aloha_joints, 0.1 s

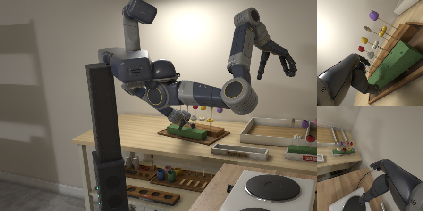R joints 55 96 -41 93 73 -110 34, 486 -293 495, 1 1 -100, 100 -8 1, 96, tips 15 -12 123, 21 106 124, 4 106 125, -13 107 122, -28 104 102. L joints 79 68 -133 98 -15 -83 97, 417 496 87, 7 63 -77, -76 -47 -45, 44, tips 15 -6 125, 15 -87 126, 6 -44 74, -10 -40 66, -22 -39 60. Torso joints 705. Base. Camera -286 -1393 743, 27 93 -25, 95 -30 -7
[1.385, 1.193, -2.327, 1.716, -0.255, -1.445, 1.691, 0.46, 0.015, -0.006, 0.125, 0.015, -0.087, 0.126, 0.006, -0.044, 0.074, -0.010, -0.040, 0.066, -0.022, -0.039, 0.060, 0.958, 1.674, -0.714, 1.631, 1.267, -1.911, 0.600, 1.00, 0.015, -0.012, 0.123, 0.021, 0.106, 0.124, 0.004, 0.106, 0.125, -0.013, 0.107, 0.122, -0.028, 0.104, 0.102, 0.705, 0.000, 0.000, 0.000]

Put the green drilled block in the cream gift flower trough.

[1.371, 1.218, -2.286, 1.695, -0.142, -1.381, 1.613, 0.46, 0.015, -0.006, 0.125, 0.016, -0.088, 0.126, 0.006, -0.044, 0.075, -0.010, -0.040, 0.066, -0.022, -0.039, 0.060, 0.957, 1.674, -0.715, 1.630, 1.266, -1.911, 0.600, 1.00, 0.015, -0.012, 0.123, 0.021, 0.106, 0.124, 0.004, 0.106, 0.125, -0.013, 0.107, 0.122, -0.028, 0.104, 0.102, 0.705, 0.000, 0.000, 0.000]
